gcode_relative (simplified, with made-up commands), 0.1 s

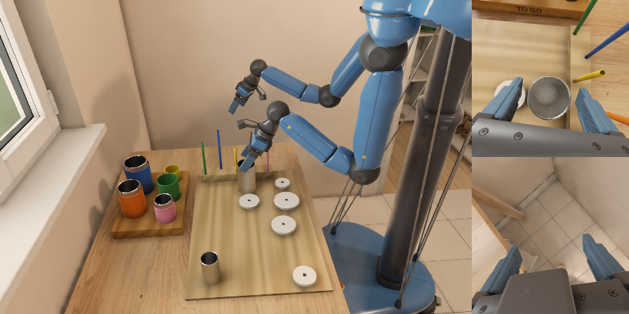R 659 -215 884, 49 0 -87, -12 -99 -6, 94. L 470 204 889, 49 14 -86, 27 -96 0, 80. Base. Camera 95 1162 1587, 33 -77 -55, -93 -36 -5

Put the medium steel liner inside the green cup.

T2 G91 G1 X0.2 Y0.3 Z-2.4 A0.0 B0.0 C-0.1 S40.1
